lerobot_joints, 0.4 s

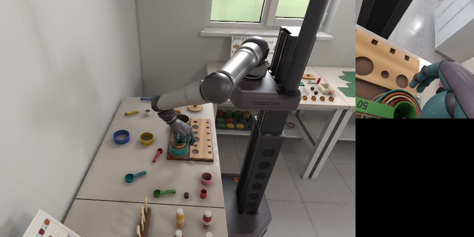R joints -59 93 -55 98 -97 -89 -24, 342 113 83, 0 -1 -100, -97 25 0, 51, tips 15 14 124, 24 80 126, 7 80 125, -10 40 66, -21 40 59. Torso joints 890. Base. Camera 348 966 845, 2 -81 -59, -100 -4 2
{"j1.pos": -58.6, "j2.pos": 93.2, "j3.pos": -55.3, "j4.pos": 98.2, "j5.pos": -97.4, "j6.pos": -89.4, "j7.pos": -23.6, "grip.pos": 53, "thumb_x.pos": 15.2, "thumb_y.pos": 14.1, "thumb_z.pos": 124.2, "index_x.pos": 23.8, "index_y.pos": 79.6, "index_z.pos": 125.6, "middle_x.pos": 6.7, "middle_y.pos": 80.1, "middle_z.pos": 125.2, "ring_x.pos": -10.2, "ring_y.pos": 40.4, "ring_z.pos": 65.7, "little_x.pos": -21.3, "little_y.pos": 39.6, "little_z.pos": 59.0, "t1.pos": 890.0, "forward.pos": 0.0, "left.pos": 0.0, "turn_left.pos": 0.0}

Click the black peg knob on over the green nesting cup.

{"j1.pos": -58.9, "j2.pos": 93.0, "j3.pos": -55.3, "j4.pos": 98.7, "j5.pos": -97.5, "j6.pos": -89.4, "j7.pos": -23.7, "grip.pos": 53, "thumb_x.pos": 15.1, "thumb_y.pos": 14.3, "thumb_z.pos": 124.2, "index_x.pos": 23.6, "index_y.pos": 79.8, "index_z.pos": 125.6, "middle_x.pos": 6.6, "middle_y.pos": 80.8, "middle_z.pos": 125.2, "ring_x.pos": -10.3, "ring_y.pos": 40.7, "ring_z.pos": 65.7, "little_x.pos": -21.6, "little_y.pos": 39.6, "little_z.pos": 58.4, "t1.pos": 890.0, "forward.pos": -0.1, "left.pos": 0.1, "turn_left.pos": 0.0}
